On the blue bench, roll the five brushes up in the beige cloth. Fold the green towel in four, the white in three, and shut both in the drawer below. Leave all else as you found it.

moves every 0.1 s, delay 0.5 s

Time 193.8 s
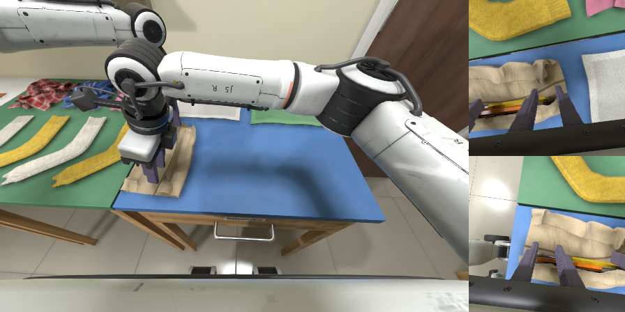C552 R453587307471596501506501600036e547532303 L456588349493600501508500600036e410509293 E500552

hold
R500493500500500501500 L499491500500502499504
R501486500500500502507 L499482500500504498511
R504481500501500503500 L499479500500509497500e495491494
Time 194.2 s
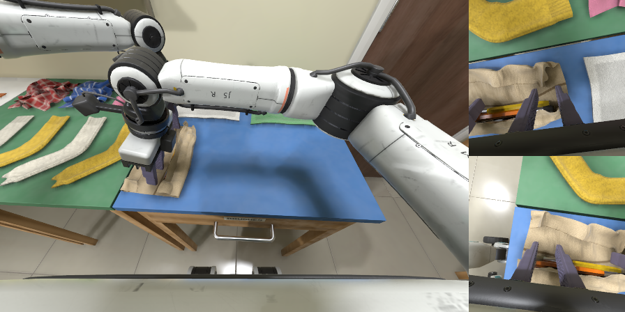C552 R452589307470595501506501600036e547533303 L455589349493600500508501600036e410509294 E500552

R508479500501500503514 L500482499500513497515
R515481502500500503500 L502487497499515498500
R520486502500500502505 L504492494499516499504
R523490503500500502500 L504495493500516500500
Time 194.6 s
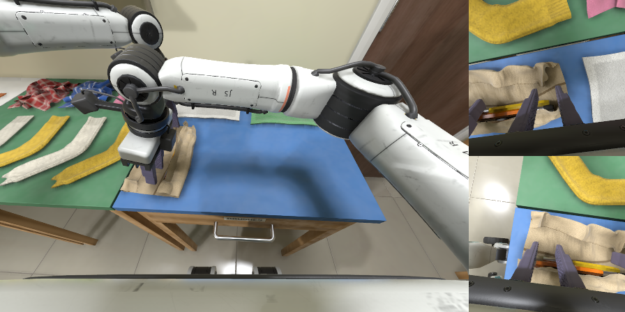C552 R452586307468595501506501600036e548531303 L454586349494600500511500599036e409508293 E500552

R524493503499500502505 L505496491500517500504
R525494503 L506496489499517499500
R525495504500500501505 L507497489499516499504
R525496504500500501500 L506498488500516499500
